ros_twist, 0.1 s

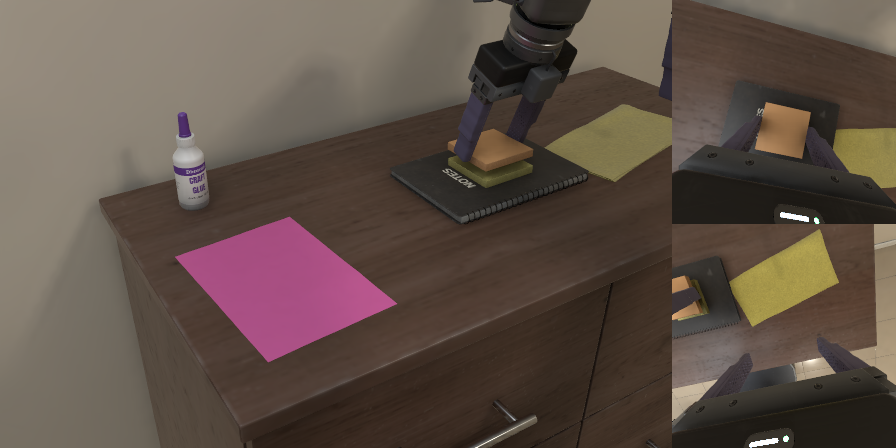R 525 -304 136, 0 0 -100, 0 -100 0, 110. L 661 -101 53, 35 -1 -94, 0 -100 1, 75. Camera 20 484 451, 75 -42 -52, -50 -87 -2

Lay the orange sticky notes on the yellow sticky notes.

right_twist: {linear: {x: 0.000, y: 0.000, z: 0.000}, angular: {x: 0.00, y: 0.00, z: 0.00}}
right_gripper: {position: 0.110}
left_twist: {linear: {x: -0.002, y: -0.002, z: -0.026}, angular: {x: 0.00, y: 0.00, z: 0.00}}
left_gripper: {position: 0.065}
